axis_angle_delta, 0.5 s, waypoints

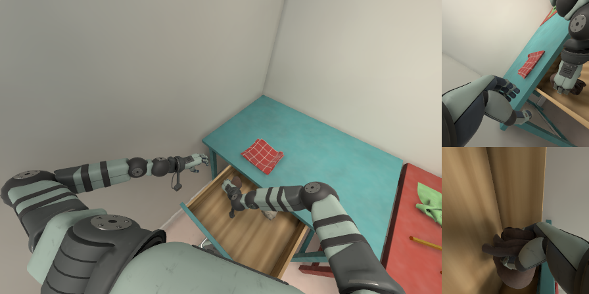R 450 71 716, 52 -21 -83, 36 93 0, 27, tips 13 17 104, 17 57 105, 4 57 105, -10 52 102. L 425 215 899, 27 -21 -94, -74 58 -34, 40, tips 13 -13 104, 18 -66 105, 3 -66 106, -11 -66 103. Base. Head 18 52. Camera 125 26 1496, 58 19 -79, 31 -95 0

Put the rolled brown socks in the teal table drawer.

right position: 0.1 0.0 -0.1; gripper: 2.6; thumb: 0.0 0.2 0.0; index: 0.0 -0.1 0.0; middle: 0.0 0.0 -0.1; ring: 0.0 0.0 -0.1
left position: 0.0 0.0 0.0; gripper: 4.1; thumb: 0.0 0.0 0.0; index: 0.0 0.1 0.0; middle: 0.1 -0.1 -0.1; ring: 0.0 0.0 0.0
base: 0.0 0.0 0.0
head: -0.4 0.0
